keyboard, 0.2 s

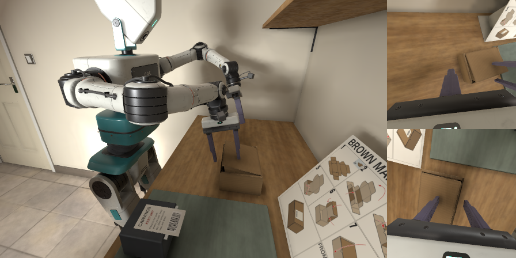R 123 393 610, 20 98 -5, -97 21 14, 78. L 229 334 827, 22 90 -37, -31 -30 -90, 0. Base. Camera 493, -1 41 91, 100 1 0

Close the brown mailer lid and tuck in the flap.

R> a1 f7 s1 i1 j2 x1
